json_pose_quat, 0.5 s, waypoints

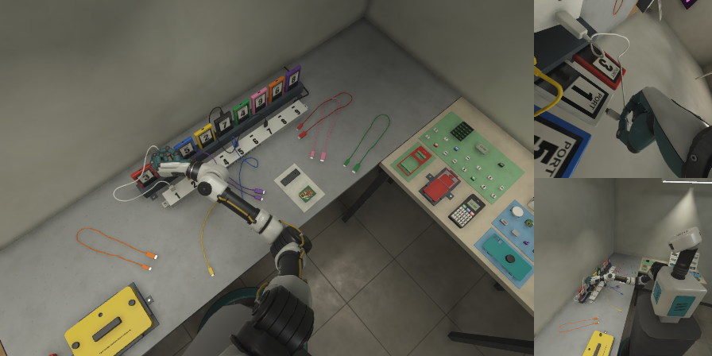R 619 -361 198, 94 -32 4, 32 95 1, 0, tips 17 39 107, 19 52 109, 7 45 62, -10 44 56, -22 42 50. Base. Camera 49 -180 1143, 22 -31 -93, -81 -59 1
{"arm": {"position": [0.619, -0.361, 0.198], "rotation": [0.712, 0.117, 0.683, -0.116], "gripper": 0.000, "thumb": [0.017, 0.039, 0.107], "index": [0.019, 0.052, 0.109], "middle": [0.007, 0.045, 0.062], "ring": [-0.010, 0.044, 0.056], "little": [-0.022, 0.042, 0.050]}, "base": [0.000, 0.000, 0.000]}

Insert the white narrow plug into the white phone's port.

{"arm": {"position": [0.618, -0.361, 0.183], "rotation": [0.709, 0.117, 0.685, -0.115], "thumb": [0.022, 0.065, 0.086], "index": [0.025, 0.028, 0.086], "ring": [-0.011, 0.044, 0.055], "little": [-0.022, 0.042, 0.051]}}
